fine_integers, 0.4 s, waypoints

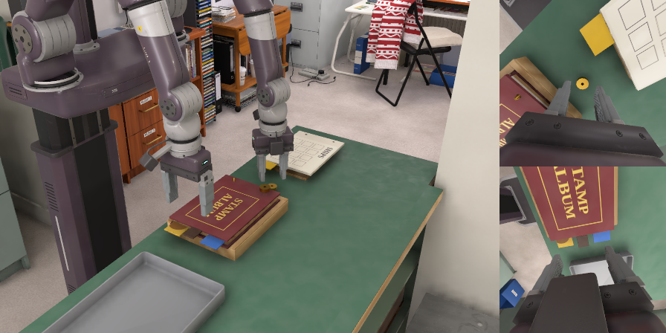R 436 -191 133, 1 1 -100, 100 0 1, 81. L 451 119 49, 1 0 -100, 71 70 0, 44. Base. Camera 1049 -892 747, -48 72 -50, 84 55 -1
43607,-19146,13255,22186,22228,153,8148,45144,11854,4870,12123,28878,19,4440,0,0,0

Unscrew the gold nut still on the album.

43584,-19236,13176,22280,22145,146,8148,45692,11018,8870,23679,20527,24,4439,-31,4,-1
